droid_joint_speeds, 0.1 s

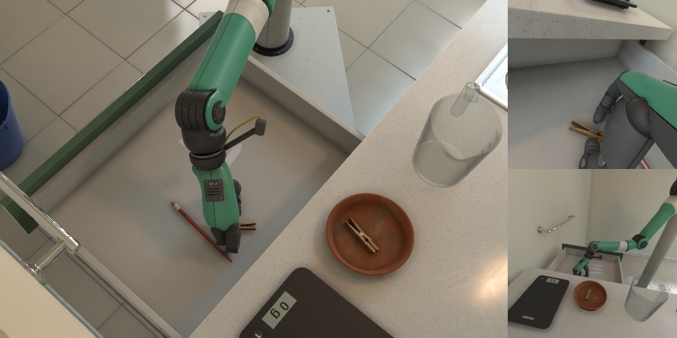R joints 25 20 71 23 -59 -21, 708 -174 775, 2 20 -98, 99 -11 0, 14, tips 24 33 133, 26 82 135, 8 54 93. Camera 1132 -209 1893, -44 6 -90, 8 100 3

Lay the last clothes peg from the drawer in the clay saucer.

[0.00, 0.02, -0.07, 0.01, 0.05, -0.02, 0.90, 0.000, 0.025, -0.010, 0.004, -0.025, -0.005, -0.005, 0.000, -0.023]
